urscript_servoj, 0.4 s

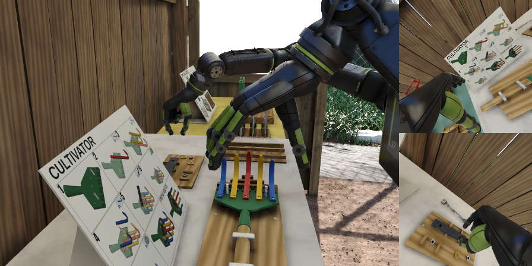R joints 109 38 -108 74 82 -58 41, 650 -240 140, 0 -1 -100, 100 -1 0, 11, tips 15 29 124, 15 65 125, 7 44 74, -10 41 66, -21 39 60. L joints 96 73 -52 118 86 -101 41, 403 328 272, 0 0 -100, -100 0 0, 96, tips 15 12 123, 21 -106 124, 4 -106 125, -13 -107 122, -28 -104 102. Torso joints 327. Base. Camera 406 814 451, 16 -95 -28, -99 -16 -1
servoj([1.8947, 0.6615, -1.8897, 1.2959, 1.4321, -1.0203, 0.7200]) # right
rq_move(226) # right
set_thumb([0.015, 0.029, 0.124]) # right
set_index([0.015, 0.065, 0.125]) # right
set_middle([0.007, 0.044, 0.074]) # right
set_ring([-0.010, 0.041, 0.066]) # right
set_little([-0.021, 0.039, 0.060]) # right
servoj([1.6675, 1.2747, -0.9075, 2.0561, 1.4958, -1.7606, 0.7231]) # left
rq_move(0) # left
set_thumb([0.015, 0.012, 0.123]) # left
set_index([0.021, -0.106, 0.124]) # left
set_middle([0.004, -0.106, 0.125]) # left
set_ring([-0.013, -0.107, 0.122]) # left
set_little([-0.028, -0.104, 0.102]) # left
set_torso([0.327])
set_base([0.000, 0.000, 0.0000])

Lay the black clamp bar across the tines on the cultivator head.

servoj([1.8053, 0.6222, -1.9024, 1.1391, 1.4782, -0.9169, 0.6180]) # right
rq_move(225) # right
set_thumb([0.015, 0.028, 0.124]) # right
set_middle([0.007, 0.044, 0.075]) # right
set_little([-0.021, 0.040, 0.059]) # right
servoj([1.6690, 1.2752, -0.9067, 2.0571, 1.4975, -1.7623, 0.7237]) # left
